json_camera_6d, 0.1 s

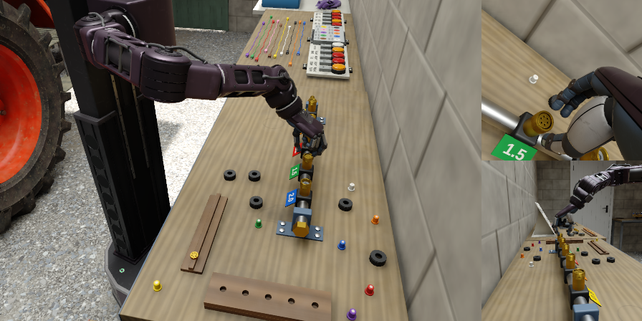R 168 -27 915, -1 80 60, 95 19 -24, 27, tips 12 19 105, 20 59 106, 6 59 105, -8 34 56, -18 33 50. Base. Camera 1495, 0 -80 -60
{"arm": {"position": [0.168, -0.027, 0.915], "rotation": [0.308, -0.565, 0.765, 0.951, 0.189, -0.244], "gripper": 0.027, "thumb": [0.012, 0.019, 0.105], "index": [0.020, 0.059, 0.106], "middle": [0.006, 0.059, 0.105], "ring": [-0.008, 0.034, 0.056], "little": [-0.018, 0.033, 0.050]}, "base": [0.000, 0.000, 0.000]}

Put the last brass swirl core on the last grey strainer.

{"arm": {"position": [0.139, -0.017, 0.890], "rotation": [0.308, -0.566, 0.765, 0.951, 0.189, -0.243], "gripper": 0.029, "thumb": [0.013, 0.019, 0.105], "index": [0.020, 0.060, 0.105], "middle": [0.006, 0.060, 0.105], "ring": [-0.008, 0.033, 0.055], "little": [-0.018, 0.033, 0.050]}, "base": [0.000, 0.000, 0.000]}
